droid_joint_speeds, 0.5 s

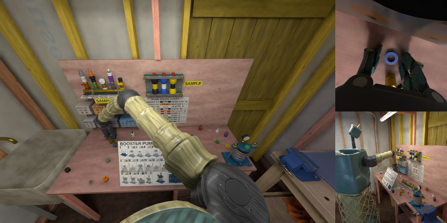R joints 97 12 23 53 -40 -47 66, 978 -269 20, 7 -9 -99, -74 -67 1, 56. Torso joints 756. Base. Head -49 35. Camera 108 -68 821, 53 -62 -58, -76 -65 0

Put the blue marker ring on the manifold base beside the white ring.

[-0.01, 0.00, 0.00, -0.02, 0.01, -0.03, -0.01, 0.88, 0.000, 0.000, 0.000, 0.000, 0.00, 0.00]
